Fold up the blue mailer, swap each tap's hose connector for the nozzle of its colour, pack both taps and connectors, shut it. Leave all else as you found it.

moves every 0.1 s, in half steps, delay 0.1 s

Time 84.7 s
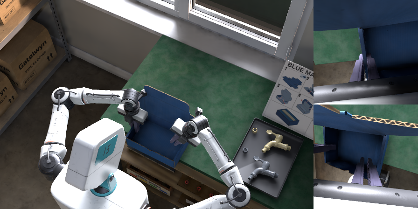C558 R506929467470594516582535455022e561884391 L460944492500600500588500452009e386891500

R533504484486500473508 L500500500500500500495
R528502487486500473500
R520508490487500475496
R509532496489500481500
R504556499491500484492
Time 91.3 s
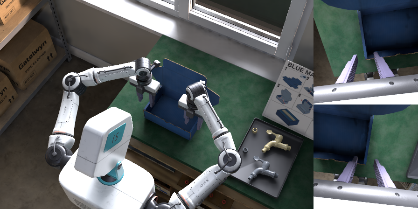C558 R527925489500600499586500449050e555874420 L475924518500600499586500450050e401875508

B517500500
hold
hold
hold
hold
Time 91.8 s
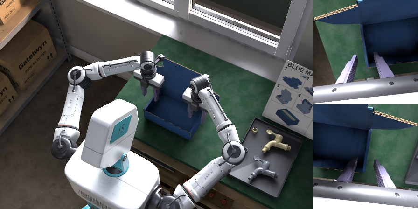C558 R530925494499600499586500449050e560874428 L478924524500600499586500450050e405875516

hold
hold
R500496500 L500496500
R500484500e500484500 L500484500e500484500
R500468500e500468500 L500468500e500468500
R500456500e500458500 L500456500e500458500
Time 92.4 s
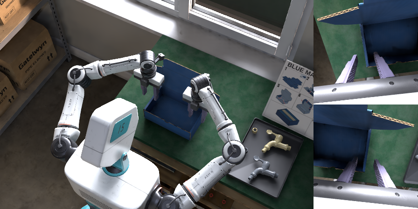C558 R530921494499600499586500449050e560870428 L478920524500600499586500450050e405871516

R500450500e498454501 L500450500e502454499
R500452500e498454501 L500452500e502454499
R500458500e500458500 L500458500e500458500
R500458500e500458500 L500460500e500460500
R498460501e500460500 L500460500e500460500
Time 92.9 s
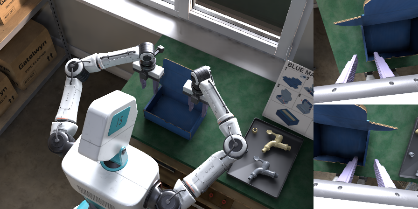C558 R530909494500600499586500449050e559860428 L478909524500600499586500450050e406861516

R500458500e500460500 L500458500e500460500
R500460500e500460500 L500460500e500460500
R500462500e500462500 L500462500e500462500
R500464500e500462500 L500464500e500462500
R500466500e500464500 L500466500e500464500
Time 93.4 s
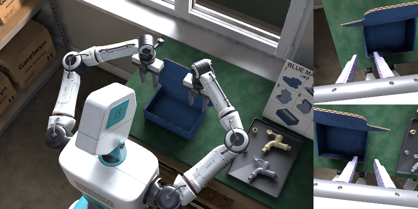C558 R530898494499600499586500449050e559849428 L478897524500600499586500450050e406850516

R500474500e502468499 L500474500e498468501
Re503482500 Le498482501
hold
hold
hold
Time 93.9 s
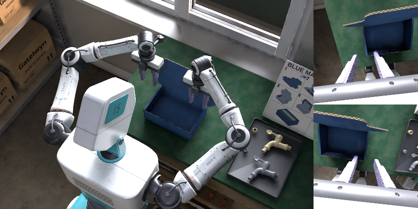C558 R530894494500600499586500449050e560842428 L478893524500600499586500450050e405844516

hold
R527516473500504500500
R556536447500506500500
R566544438500508500500
R563542440500508500500
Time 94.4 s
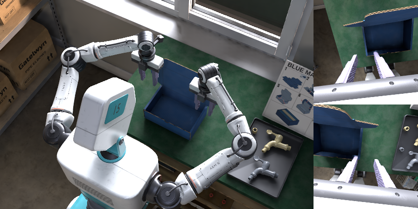C558 R538899487500600500585500447050e565845421 L478893524500600499586500450050e405844516

R563542440500508500500
R564540439500508500500e531518426
R564542439498508501500
R564540439499508498500
R564542439499508498500
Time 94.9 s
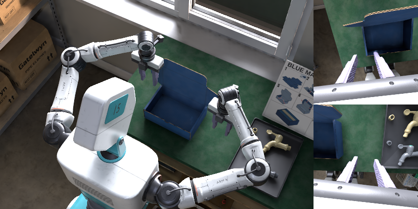C558 R556910470499600500580500440050e575852400 L478893524500600499586500450050e405843516

R564542439500508500500
R563542440500508500500
R562540443500508500500
R559540445500508500500
R557538446499508498500
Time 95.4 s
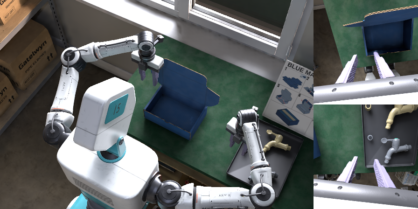C558 R573922453499600501575501434050e578859380 L478893524500600499586500450050e405843516

R556536445499508498500
R556536447500506500500
R553534450500506500500
R548532453499506498500
R529518472499504498500
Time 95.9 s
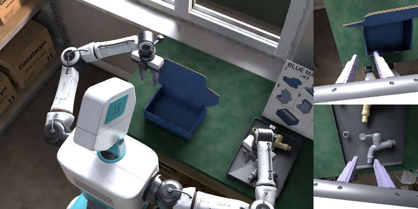C558 R590933437500600500570500429050e575862364 L478893524500600499586500450050e405843516

R510506490
hold
hold
R500530503500498500488
R498560504500494500487e503504508
R498564501
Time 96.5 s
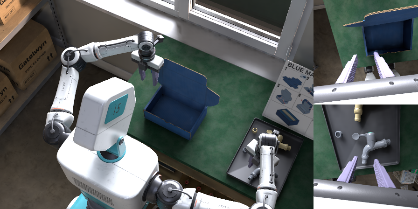C558 R591939436500600500571500429050e576863364 L478893524500600499586500450050e405843516

R500548500
R499536498
R500522500
R501510502
hold
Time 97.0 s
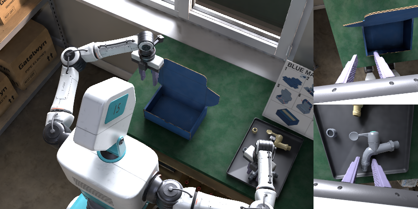C558 R591949436500600500572500430037e576864365 L478893524500600499586500450050e405843516

hold
R500498500500500500463
hold
hold
hold
hold
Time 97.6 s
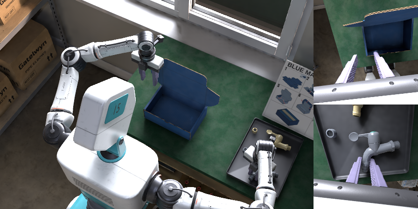C558 R591949437500600500572500430025e576864365 L478893524500600499586500450050e405843516

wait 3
R498470501502502503500 L482504481488508474500
R497440500504504505500 L463506463476516446500
R496426501504504505500 L454508457473518436500
R495434504503506508500 L462510451472518437500
R484440509504516519500 L469512446472518437500
